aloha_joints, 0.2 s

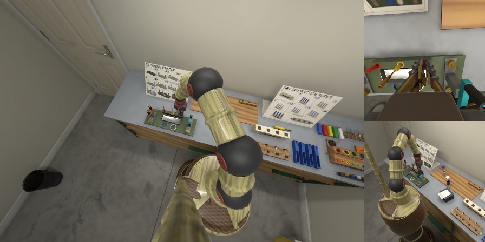R joints -40 31 40 82 0 27 38, 471 364 75, 0 0 -100, 4 -100 0, 9. Torso joints 410. Base. Camera 33 215 1017, 37 12 -92, 31 -95 0
[-0.691, 0.546, 0.694, 1.433, -0.008, 0.463, 0.660, 0.07, 0.410, 0.000, 0.000, 0.000]

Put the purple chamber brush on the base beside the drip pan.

[-0.690, 0.549, 0.693, 1.431, -0.008, 0.465, 0.660, 0.20, 0.410, 0.000, 0.000, 0.000]
